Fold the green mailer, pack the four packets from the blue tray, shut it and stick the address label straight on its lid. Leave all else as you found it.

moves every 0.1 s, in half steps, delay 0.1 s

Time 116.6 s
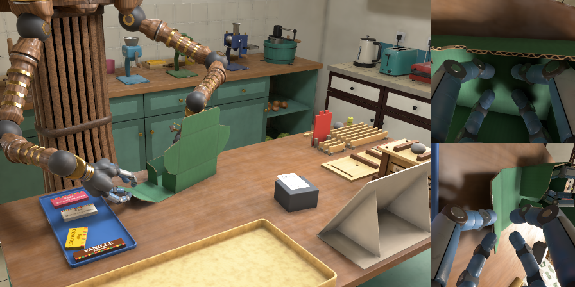C523 R424680585553560560581443485034t500474678i527500679m500527679r472504678e311645614 L473691644486598485492514599043t500531678i531500679m500468679r468501679e502605756

R528492534e508506506 Lr488495505
R530502535504500496500e507510510
R532504541t500495503r499500502e511512514 Lt500512504
R527504538t500496502r495495504
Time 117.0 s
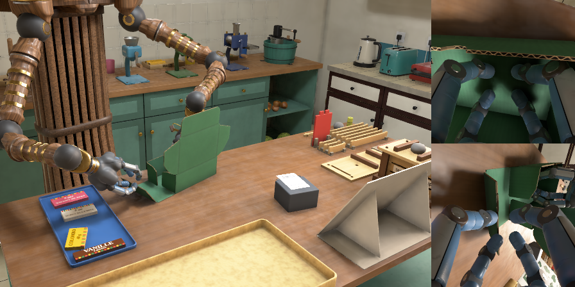C523 R428677590554559561580443484035t500473679i527500679m500527679r479510675e311645614 L473691644487598484492515599043t500531678i531500679m500468679r468501679e502605756

R513498518t500500499r495494503 Lr488495505
Rt500501499r497497501
Rr498497500 Lr487494506
Rr499498500 Lt500511505
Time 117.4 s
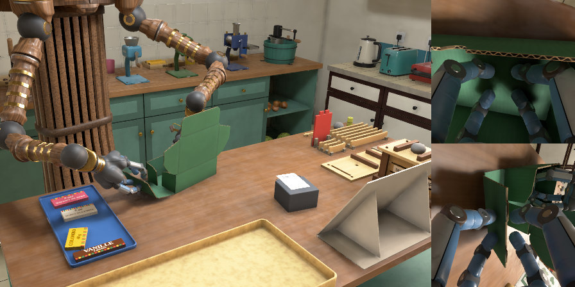C523 R431677593554558561580442484036t500472679i527500679m500527679r471502680e313647616 L473691644487598484491515599043t500531678i531500679m500468679r468501678e502605756

hold
Rr501499500
R494498494t500496500i505500500m500504499r497499499 Lr487493505
R476492473499500501500t500489500i510500500m500510500r491499499
